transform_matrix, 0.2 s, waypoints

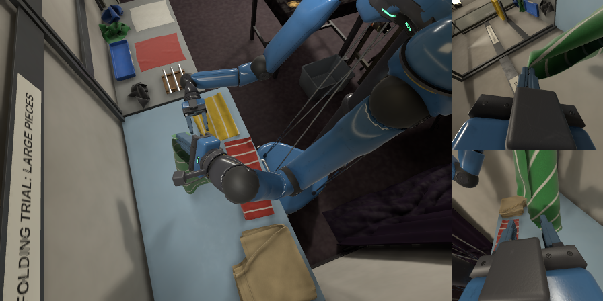R 549 11 1070, -15 97 -18, 99 15 -1, 52. L 559 185 1326, 61 -71 -35, 25 59 -77, 2. Base. Camera 445 455 1826, 0 -41 -91, -100 8 -4
right matrix: -0.015 0.989 -0.146 0.549 0.177 0.146 0.973 0.011 0.984 -0.011 -0.177 1.070; gripper: 0.052
left matrix: -0.751 0.251 0.611 0.559 -0.382 0.590 -0.712 0.185 -0.539 -0.768 -0.347 1.326; gripper: 0.002
base: 0.000 0.000 0.000

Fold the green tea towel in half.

right matrix: -0.020 0.982 -0.189 0.552 0.164 0.189 0.968 0.016 0.986 -0.012 -0.165 1.071
left matrix: -0.773 0.286 0.566 0.558 -0.335 0.573 -0.748 0.186 -0.539 -0.768 -0.347 1.327
